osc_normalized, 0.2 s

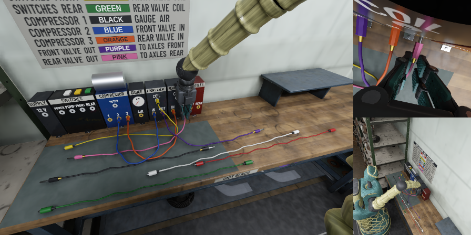R 707 -81 62, 7 1 -100, 18 -98 0, 13. Head -4 39. Camera 134 -6 499, 78 -5 -62, -7 -100 0

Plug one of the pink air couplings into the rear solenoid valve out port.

[0.068, 0.013, -0.006, 0.007, -0.018, 0.001, 0.87, 0.000, 0.000]
